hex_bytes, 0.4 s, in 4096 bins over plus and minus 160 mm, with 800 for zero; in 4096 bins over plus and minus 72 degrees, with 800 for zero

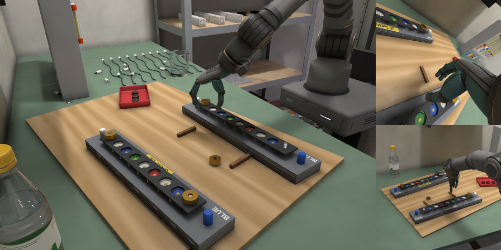R 44 314 696, 0 100 0, -95 0 33, 43, tips 12 11 104, 17 67 105, 4 67 105. Base. Camera 411, -1 47 88, 100 3 0

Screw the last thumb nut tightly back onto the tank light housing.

AD573780E8047F738D785800800800800800800800800800800800800
